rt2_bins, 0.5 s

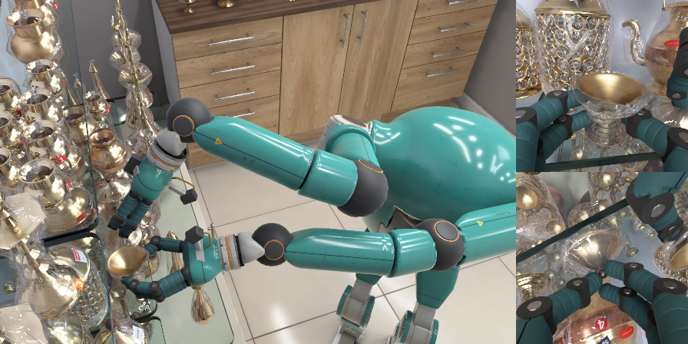R 551 -501 42, 48 -40 -78, 85 45 29, 0, tips 0 -8 145, 12 10 147, -12 4 145. L 615 -431 25, 58 -81 -9, -81 -58 0, 21, tips 0 20 145, 12 -20 146, -12 -16 145. Camera 901 -63 670, -64 -31 -70, -44 90 0

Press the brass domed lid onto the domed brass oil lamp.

0 129 129 142 128 128 140 255 128 128 128 128 128 128 128 128 128 128 128 128 128 128 128 242 128 128 128 128 128 128 128 128 128
